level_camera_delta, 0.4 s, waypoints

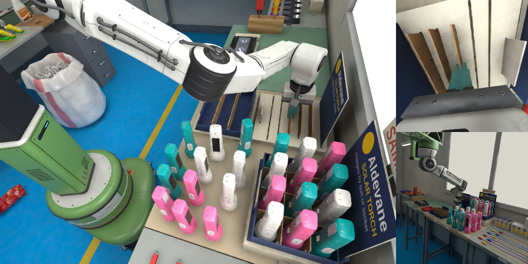R 277 602 539, 0 100 0, -95 0 31, 2. Base. Camera 630, -8 78 62, 99 11 0

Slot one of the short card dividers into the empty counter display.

R495462501500502500498 B500500500
